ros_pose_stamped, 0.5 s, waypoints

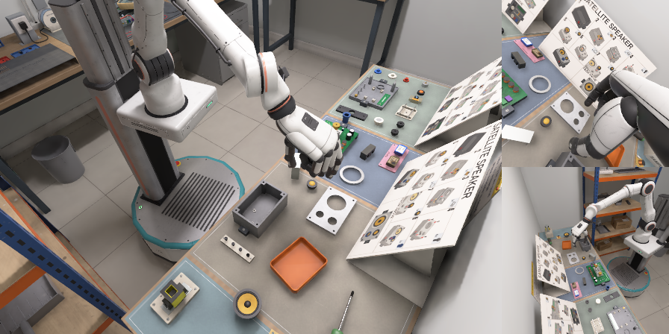R 701 -185 1003, 0 -2 -100, 100 3 -1, 52, tips 21 16 176, 22 117 178, 9 62 105, -14 57 94, -30 55 85. Camera 815 -714 1609, -32 58 -75, 90 43 -5
pose: {position: {x: 0.7007, y: -0.1847, z: 1.0032}, orientation: {x: 0.698, y: 0.716, z: -0.007, w: 0.004}}
gripper: {position: 0.0517}
thumb: {thumb_x: 0.0209, thumb_y: 0.0162, thumb_z: 0.1763}
index: {index_x: 0.0215, index_y: 0.1165, index_z: 0.1778}
middle: {middle_x: 0.0085, middle_y: 0.0617, middle_z: 0.1054}
ring: {ring_x: -0.0139, ring_y: 0.0573, ring_z: 0.0936}
little: {little_x: -0.0300, little_y: 0.0552, little_z: 0.0849}

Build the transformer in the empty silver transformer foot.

pose: {position: {x: 0.7676, y: -0.0486, z: 1.0028}, orientation: {x: 0.453, y: 0.891, z: -0.001, w: 0.000}}
gripper: {position: 0.0519}
thumb: {thumb_x: 0.0210, thumb_y: 0.0162, thumb_z: 0.1763}
index: {index_x: 0.0215, index_y: 0.1167, index_z: 0.1778}
middle: {middle_x: 0.0083, middle_y: 0.0619, middle_z: 0.1050}
ring: {ring_x: -0.0141, ring_y: 0.0576, ring_z: 0.0930}
little: {little_x: -0.0295, little_y: 0.0552, little_z: 0.0848}
